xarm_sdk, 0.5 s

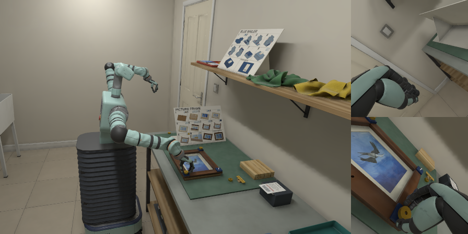R 402 -562 897, -1 0 -100, 100 -9 -1, 27, tips 13 20 105, 20 59 105, 6 60 106. L 410 362 1155, 1 0 -100, -100 3 -1, 0, tips 12 -36 104, 20 -41 105, 6 -43 105. Base. Camera -45 -1661 1635, 30 90 -33, 95 -30 5
right.set_servo_cartesian([402.4, -562.1, 896.8, -179.3, 0.1, 84.8])
right.set_gripper_position(281)
right.move_thumb(13.1, 20.1, 104.8)
right.move_index(20.3, 59.0, 105.5)
right.move_middle(5.6, 59.7, 105.7)
left.set_servo_cartesian([410.5, 361.7, 1155.1, -179.6, -0.1, -91.8])
left.set_gripper_position(0)
left.move_thumb(11.7, -35.9, 103.9)
left.move_index(19.9, -41.5, 105.4)
left.move_middle(5.5, -43.4, 104.8)
base.move(0.0, 0.0, 0.0)

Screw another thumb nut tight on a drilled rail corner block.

right.set_servo_cartesian([404.3, -562.2, 896.2, -179.8, -0.1, 144.6])
right.set_gripper_position(278)
right.move_thumb(12.8, 20.1, 104.8)
right.move_index(20.3, 59.0, 105.4)
right.move_middle(5.6, 59.1, 105.7)
left.set_servo_cartesian([410.5, 360.9, 1155.6, -179.6, 0.0, -91.8])
left.move_thumb(12.1, -38.6, 102.9)
left.move_index(19.4, -39.8, 105.1)
left.move_middle(5.6, -41.4, 104.2)
